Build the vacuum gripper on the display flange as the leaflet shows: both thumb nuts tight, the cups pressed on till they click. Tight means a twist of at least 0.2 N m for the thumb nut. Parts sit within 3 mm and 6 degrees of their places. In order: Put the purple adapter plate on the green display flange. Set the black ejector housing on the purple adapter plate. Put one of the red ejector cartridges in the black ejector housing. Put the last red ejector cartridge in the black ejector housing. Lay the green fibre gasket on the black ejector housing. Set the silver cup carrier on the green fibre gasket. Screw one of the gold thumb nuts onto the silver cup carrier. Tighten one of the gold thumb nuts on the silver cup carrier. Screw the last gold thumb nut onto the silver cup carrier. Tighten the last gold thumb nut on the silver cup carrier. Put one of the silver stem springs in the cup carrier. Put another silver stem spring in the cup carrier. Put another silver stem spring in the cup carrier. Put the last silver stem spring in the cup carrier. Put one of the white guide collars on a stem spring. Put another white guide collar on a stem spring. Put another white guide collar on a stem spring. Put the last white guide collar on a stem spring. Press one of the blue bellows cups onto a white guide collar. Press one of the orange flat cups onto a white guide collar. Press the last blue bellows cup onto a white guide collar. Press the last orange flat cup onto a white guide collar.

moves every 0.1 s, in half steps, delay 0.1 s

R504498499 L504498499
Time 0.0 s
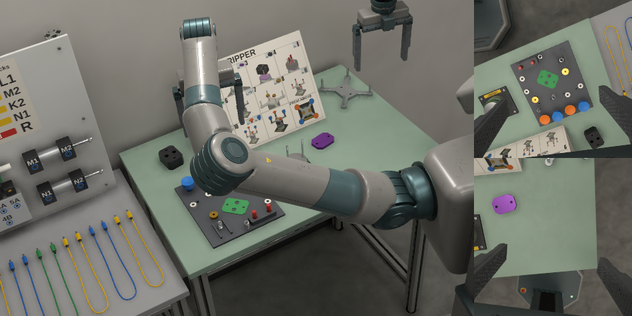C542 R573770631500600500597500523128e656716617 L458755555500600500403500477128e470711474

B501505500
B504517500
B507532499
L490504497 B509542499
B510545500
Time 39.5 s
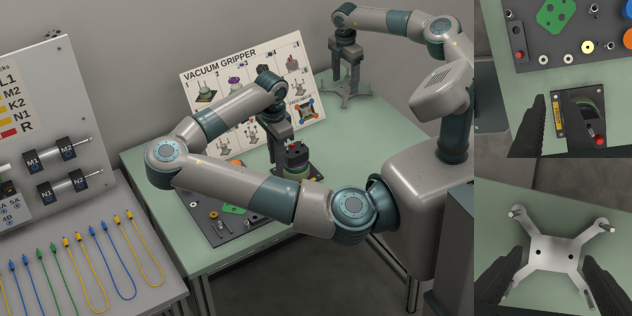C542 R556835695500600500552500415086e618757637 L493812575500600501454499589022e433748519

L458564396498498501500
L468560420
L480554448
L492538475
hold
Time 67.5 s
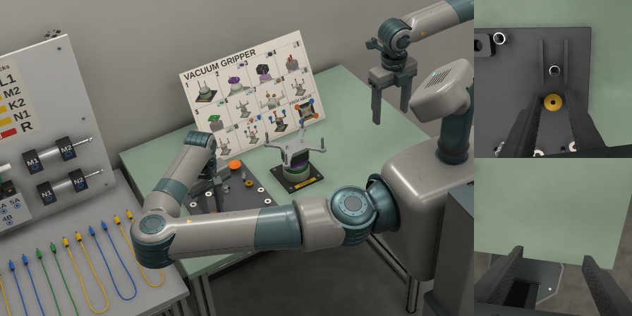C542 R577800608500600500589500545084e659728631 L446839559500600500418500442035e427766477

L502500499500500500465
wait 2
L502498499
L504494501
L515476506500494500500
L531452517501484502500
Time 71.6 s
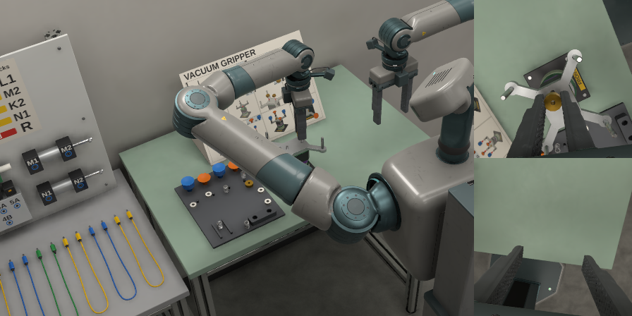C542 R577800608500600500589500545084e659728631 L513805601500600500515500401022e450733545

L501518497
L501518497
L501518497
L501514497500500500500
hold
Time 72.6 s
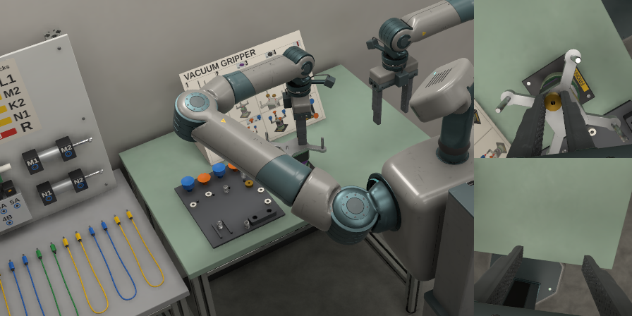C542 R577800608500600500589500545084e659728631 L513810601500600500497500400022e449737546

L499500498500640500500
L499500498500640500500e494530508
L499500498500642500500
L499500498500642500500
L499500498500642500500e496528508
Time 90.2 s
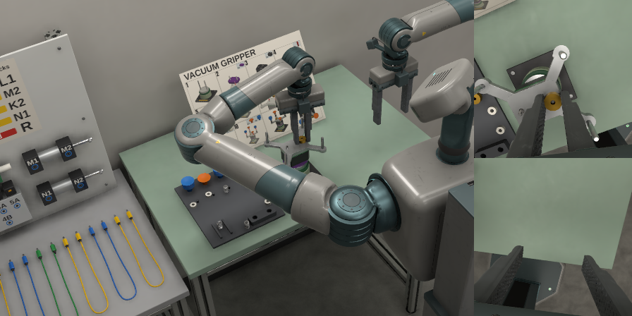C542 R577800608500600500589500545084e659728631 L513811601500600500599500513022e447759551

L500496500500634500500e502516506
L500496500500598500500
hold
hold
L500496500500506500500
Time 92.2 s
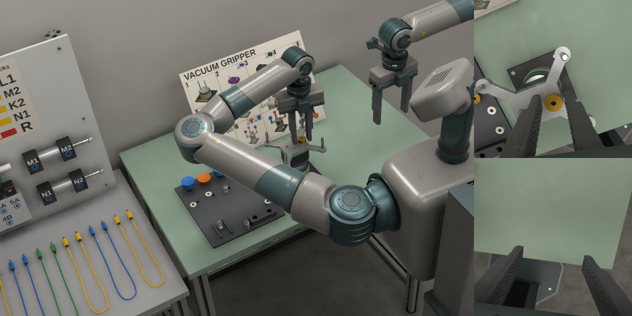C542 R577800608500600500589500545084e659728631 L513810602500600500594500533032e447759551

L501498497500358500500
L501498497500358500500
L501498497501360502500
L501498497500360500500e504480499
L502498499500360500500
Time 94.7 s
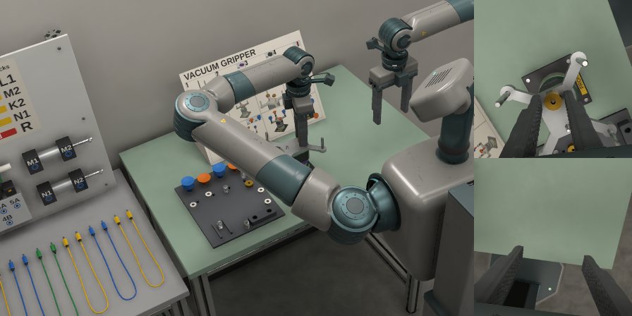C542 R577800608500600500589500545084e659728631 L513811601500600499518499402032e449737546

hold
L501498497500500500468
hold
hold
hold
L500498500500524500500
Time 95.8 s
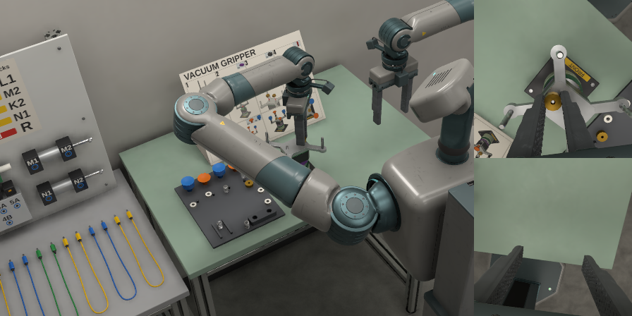C542 R577800608500600500589500545084e659728631 L513811601500600500464500407022e449739546

L499498498500642500500
L499498498500642500500
L499498498500642500500
L499498498500642500500e498524507
L499498498500642500500
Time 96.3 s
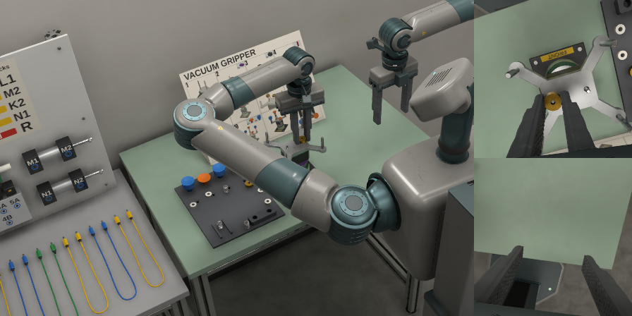C542 R577800608500600500589500545084e659728631 L513811602500600500402500478022e448744548

L499498498500642500500
L499498498500640500500
L499498498500640500500e498524507
L499498498500640500500
L499498498499642498500
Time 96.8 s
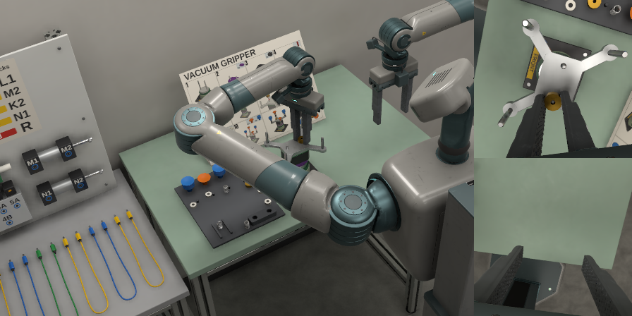C542 R577800608500600500589500545084e659728631 L513811601500600500427500569022e447749549

L499496498499642498500
L499496498500642500500e500522506
L499496498500642500500
L499496498500640500500
L499496498500640500500e500522506
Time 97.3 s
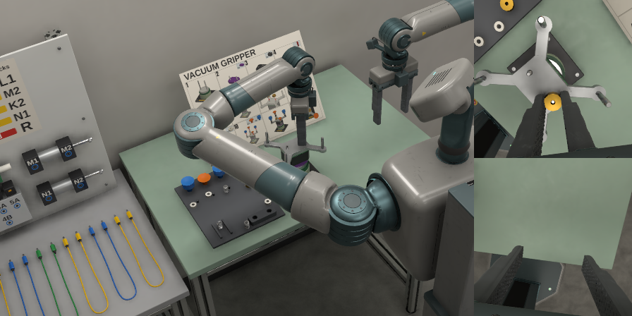C542 R577800608500600500589500545084e659728631 L513811601500600500517500599022e447754550

L499496498500640500500
L500496500500642500500
L500496500500642500500e499518504
L500496500500642500500
L500496500500642500500
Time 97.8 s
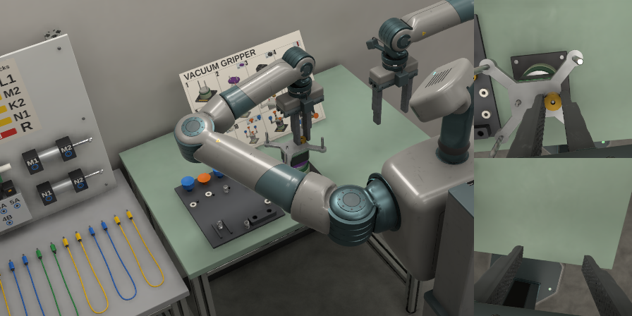C542 R577800608500600500589500545084e659728631 L513811601500600500591500541022e447758551

L500496500500642500500
L500496500500642500500e502518506
L500496500500618500500
L500496500500576500500
hold
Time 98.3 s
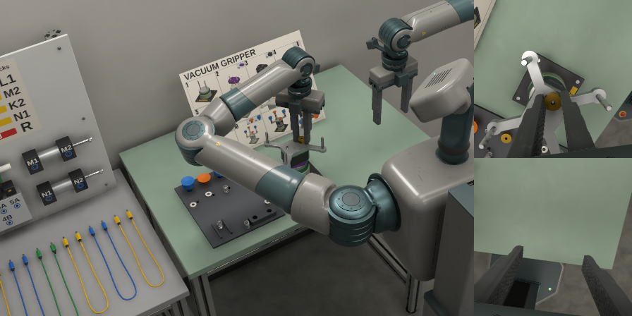C542 R577800608500600500589500545084e659728631 L513811601500600500587500451022e447762552

hold
hold
hold
L500496500500500500510
hold
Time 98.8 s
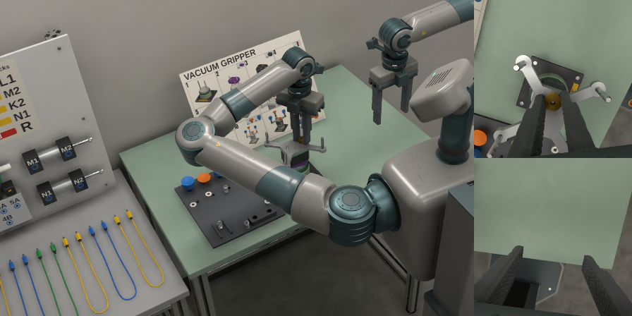C542 R577800608500600500589500545084e659728631 L513811601500600500582500443022e447762552

hold
hold
L501498497500492500500
L501498497500456500500
L501498497500414500500
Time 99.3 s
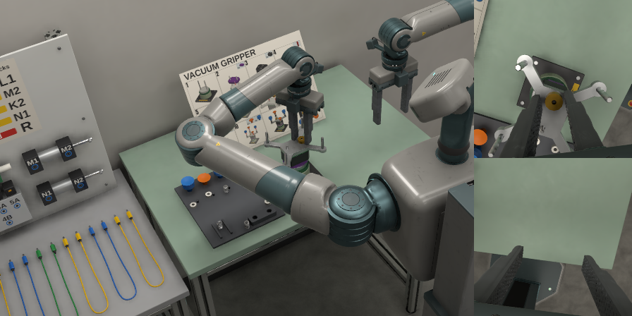C542 R577800608500600500589500545084e659728631 L513810602500600500583500445032e447762552

L501498497500380500500e499484496
L501498497500364500500
L501498497500360500500
L501498497500358500500
L502498499500358500500e501478496
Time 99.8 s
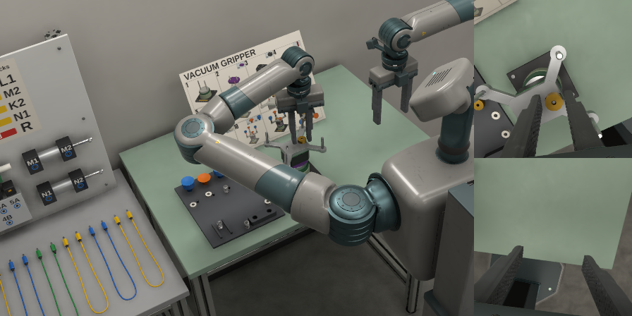C542 R577800608500600500589500545084e659728631 L513810601500600500597500524032e447759551

L502498499501358502500
L501498497501360502500
L501498497500360500500
L501498497500360500500
L501498497500358500500e501480496
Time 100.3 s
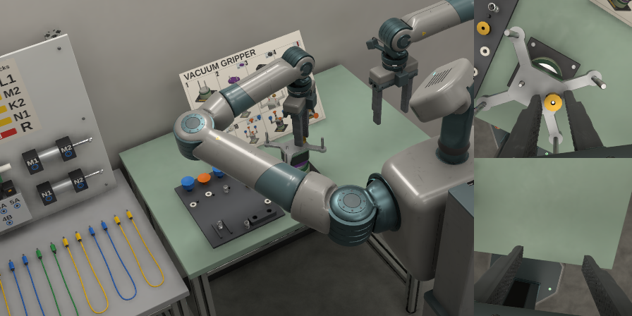C542 R577800608500600500589500545084e659728631 L513810601500600500534500594032e447755550

L502498499500358500500
L501498497500358500500
L501498497500358500500
L501498497500358500500e502476495
L499498498500358500500
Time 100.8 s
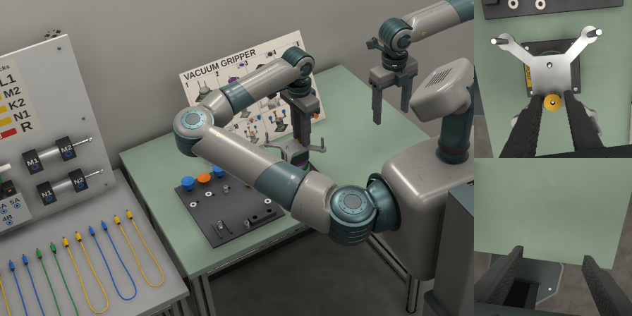C542 R577800608500600500589500545084e659728631 L513811601500600500441500580032e447751549

L502498499500360500500
L501498497500360500500
L501498497500360500500e506476498
L501498497500358500500
L501498497500358500500
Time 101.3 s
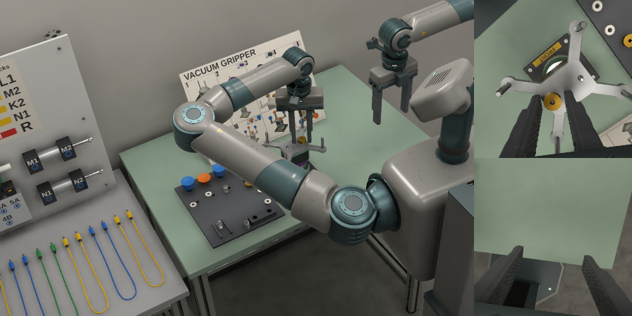C542 R577800608500600500589500545084e659728631 L513811601500600500400500496032e447746548

L502498499500358500500
L502498499500366500500e508476499
L500498500500402500500
hold
hold
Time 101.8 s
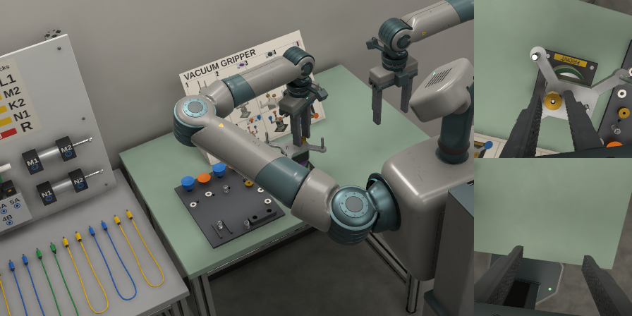C542 R577800608500600500589500545084e659728631 L513811602500600500440500420032e448741547

L501498497
hold
L501498497500500500468
hold
L501498497
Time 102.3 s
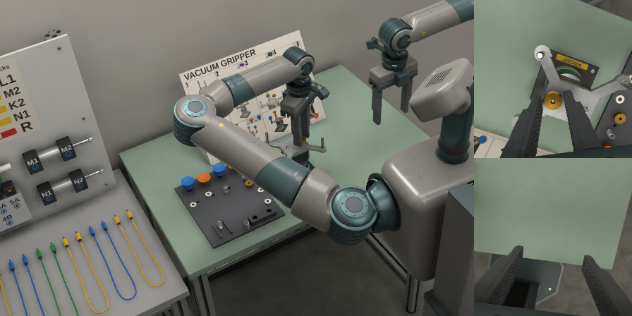C542 R577800608500600500589500545084e659728631 L513811602500600500443500418022e448741547

hold
L501498497500508500500
L501498497500546500500
L501498497500590500500
L501498497500624500500e496524506
L501498497500640500500
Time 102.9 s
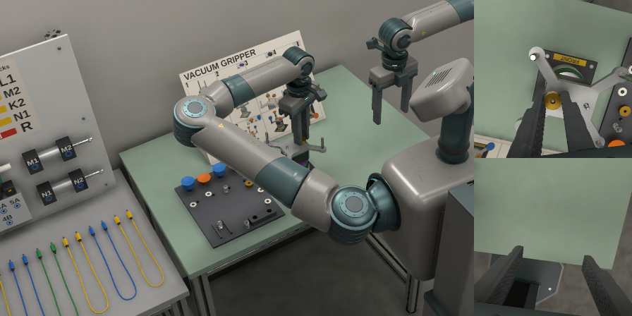C542 R577800608500600500589500545084e659728631 L513811602500600500429500430022e448742547

L501498497500644500500
L501498497500646500500
L501498497500648500500e499526509
L499498498500648500500
L499498496500648500500
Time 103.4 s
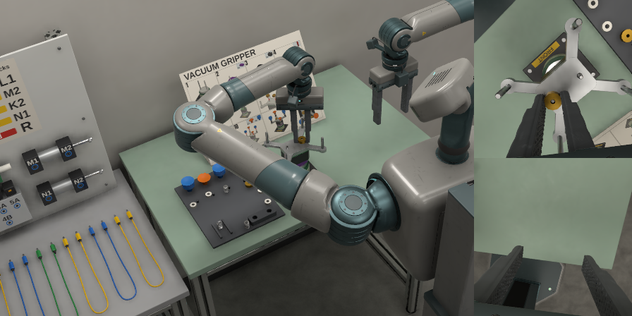C542 R577800608500600500589500545084e659728631 L513811602500600500402500521022e447747548

L499498496500648500500
L499498496500648500500e498524505
L499498498500648500500
L497498499500646500500
L497498499500646500500
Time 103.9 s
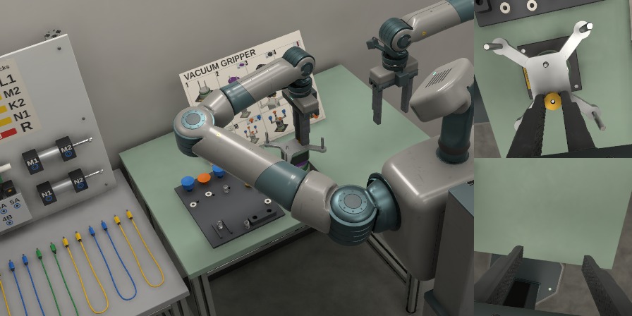C542 R578800608500600500589500545084e659728631 L513811602500600500468500595022e447752549

L497498499500646500500e500524506
L497498499500648500500
L497498499500648500500
L498498501500648500500e503518508
L498496501500648500500
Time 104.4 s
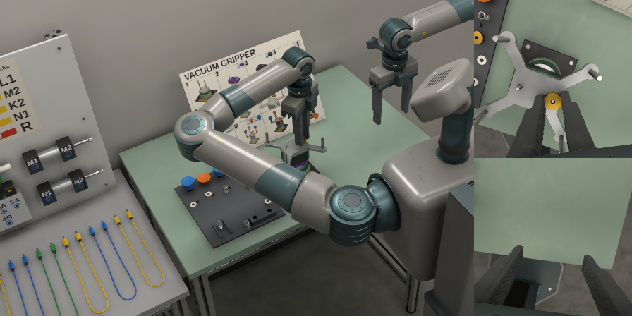C542 R577800608500600500589500545084e659728631 L513811601500600500564500577022e447757551

L498496501502640499500
L498496501502604499500
hold
hold
hold
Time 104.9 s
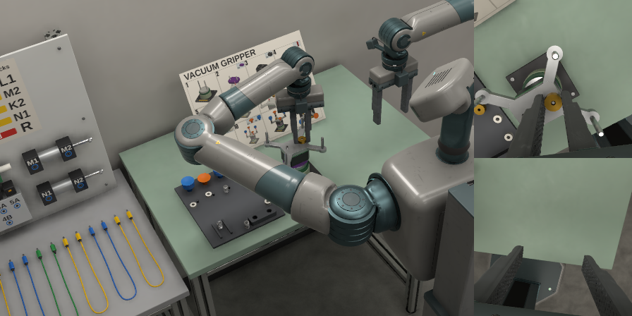C542 R577800608500600500589500545084e659728631 L513811602500600500600500505024e447760551

hold
hold
L499496496501502502510
hold
hold
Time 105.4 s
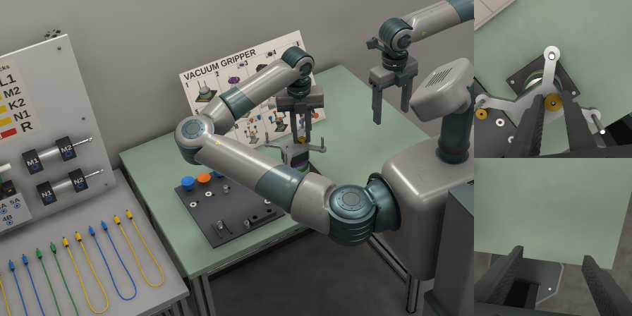C542 R577800608500600500589500545084e659728631 L513811602500600500600500502034e447760551

hold
L501484497
L497458497e501454491
L490442495500484500500e498436482
L480442492500456500500e493436473
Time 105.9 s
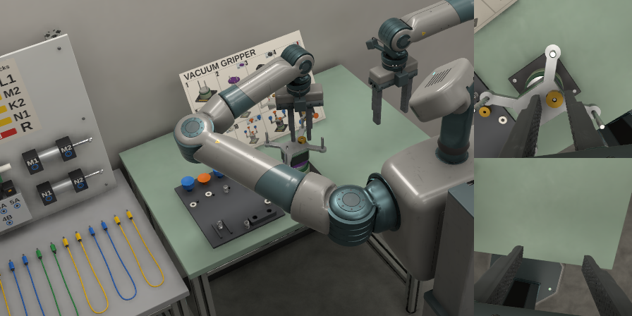C542 R577800608500600500589500545084e659728631 L512807601500600500600500502034e447758551

L470456487500428500500e490456470
L461468486500412500500e483470464
L454474484500406500500e479478458
L454476482500404500500e479482458
L454478482500402500500e479484457
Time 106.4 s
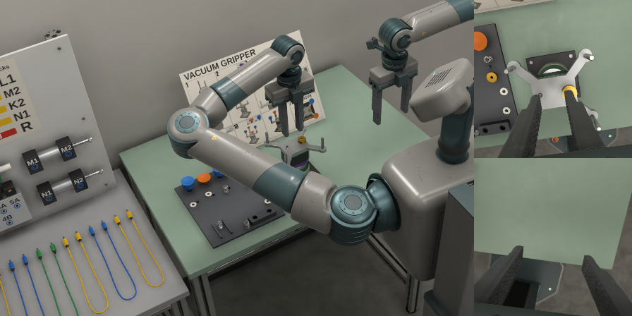C542 R577800608500600500589500545084e659728631 L506799599500600500586500550034e444748544

L454480482500402500500e482484460
L454484484500402500500e482486460
L454488484500404500500e484486461
L456492483500404500500
L454496482498402501500
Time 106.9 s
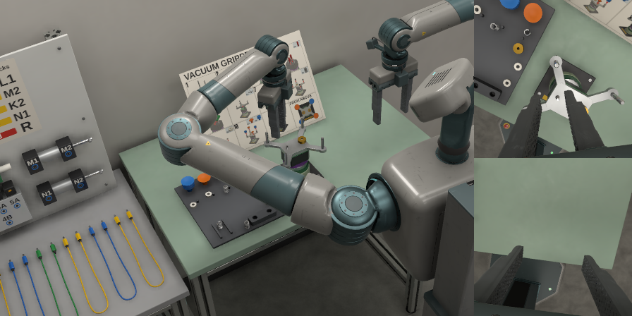C542 R577800608500600500589500545084e659728631 L496796596500600500536500593034e440745535

L456500482498402501500
L454504482498402501500
L454510484501404502500e485500463
L454514484501402502500e484500461
L459516485501402502500e488498466
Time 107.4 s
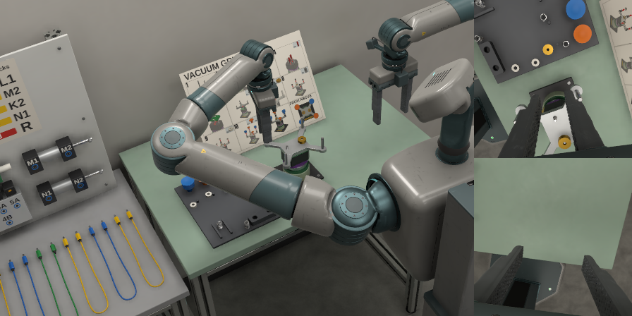C542 R577800608500600500589500545084e659728631 L487797593500600500469500595034e437744527

L463516485500402500500
L468518488500404500500
L473520488500404500500
L475524490500406500500
L477530489500408500500
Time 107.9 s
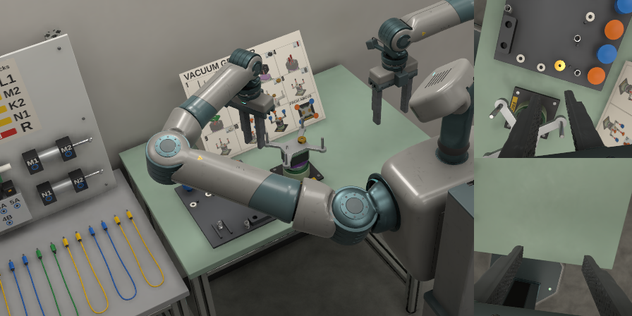C542 R577800608500600500589500545084e659728631 L479801591500600500416500554034e434745520

L473552488500424500500e491516480
L470584487498452501500
L470614487
L475630490
L485622494
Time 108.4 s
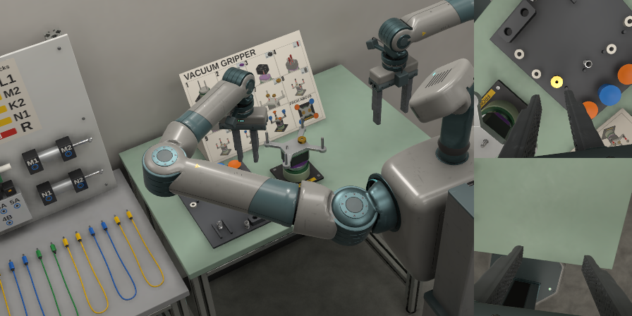C542 R577800608500600500589500545084e659728631 L473816589500600499401500517034e432750515

L494600496
L501568496
L503538497
L502514499503500501500
hold
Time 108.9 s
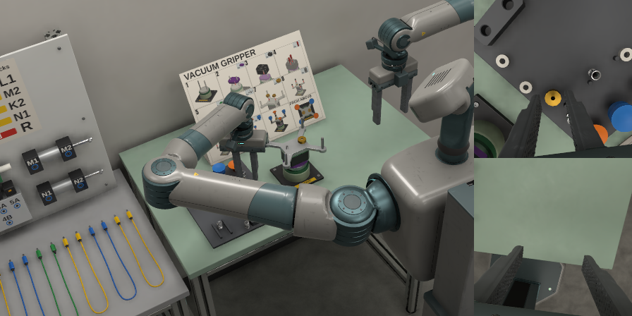C542 R577800608500600500589500545084e659728631 L472833588500600499401500517034e430759515

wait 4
L502496499
hold
hold
L503510501
L505522502e501506508
L505530502e501508510
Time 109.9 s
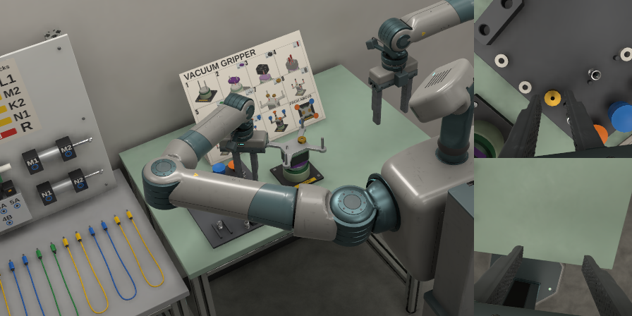C542 R577800608500600500589500545084e659728631 L472833588500600500401500517034e430759514

L504528501
L502518499
hold
L502502499
L502500499500500500466
